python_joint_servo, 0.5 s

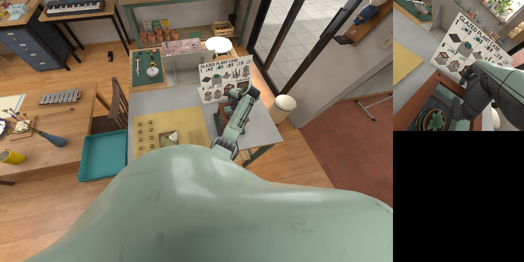R joints 43 32 67 23 -72 -40, 637 -389 155, -1 1 -100, 100 -7 -1, 24, tips 22 26 130, 23 85 131, 8 53 82, -13 49 73. Torso joints 773. Camera 92 -15 934, 45 -11 -89, -23 -97 0
arm.servo_j([0.744, 0.564, 1.178, 0.404, -1.249, -0.704])
arm.gripper.move(0.024)
arm.move_thumb(0.022, 0.026, 0.130)
arm.move_index(0.023, 0.085, 0.131)
arm.move_middle(0.008, 0.053, 0.082)
arm.move_ring(-0.013, 0.049, 0.073)
torso.move(0.773)

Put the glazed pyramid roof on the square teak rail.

arm.servo_j([0.744, 0.567, 1.203, 0.400, -1.274, -0.693])
arm.gripper.move(0.023)
arm.move_thumb(0.022, 0.027, 0.129)
arm.move_index(0.023, 0.086, 0.131)
arm.move_middle(0.008, 0.052, 0.088)
arm.move_ring(-0.013, 0.048, 0.080)
